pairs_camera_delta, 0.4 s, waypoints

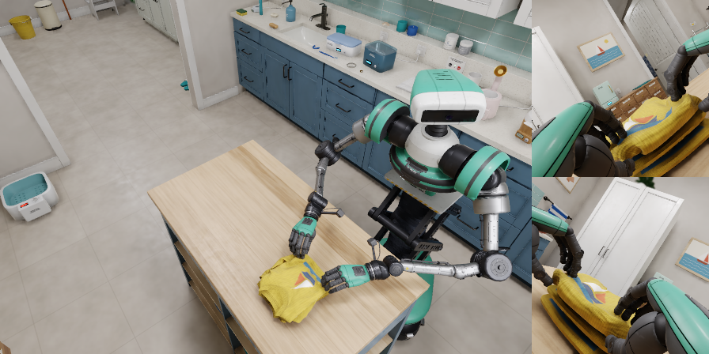R 140 286 1326, -19 98 6, -40 -2 -92, 29, tips 16 25 124, 21 69 125, 4 69 125, -13 67 122, -28 68 109. L 217 364 1239, -64 58 51, 74 31 59, 29, tips 15 -25 124, 21 -68 125, 4 -69 126, -13 -67 122, -28 -67 109. Base. Camera 1200, -5 -72 -69

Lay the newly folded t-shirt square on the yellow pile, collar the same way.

R: position x=+1 y=+0 z=+1 grip=-2 thumb thumb_x=-1 thumb_y=+1 thumb_z=+0 index index_x=+0 index_y=-2 index_z=+0 middle middle_x=+0 middle_y=+0 middle_z=+0 ring ring_x=+0 ring_y=+1 ring_z=+0 little little_x=+0 little_y=+2 little_z=+0 | L: position x=+0 y=+0 z=+0 grip=-3 thumb thumb_x=+0 thumb_y=-1 thumb_z=+0 index index_x=+0 index_y=+1 index_z=+0 middle middle_x=+0 middle_y=+1 middle_z=+0 ring ring_x=+0 ring_y=-1 ring_z=+0 little little_x=+0 little_y=-2 little_z=+0 | base forward=+0 left=+0 turn_left=+0.0
